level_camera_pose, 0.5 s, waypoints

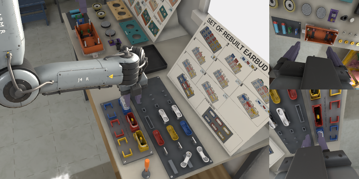R -10 726 582, 0 100 0, -93 0 -37, 29. L -242 606 1039, 0 100 0, 36 0 -93, 94. Base. Camera 1552, 0 75 66, 100 0 0
R498682395500600500407500463029 L440652510500600500536500407094 B500500500

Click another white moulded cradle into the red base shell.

R522682387501600500407501463029 L440651510
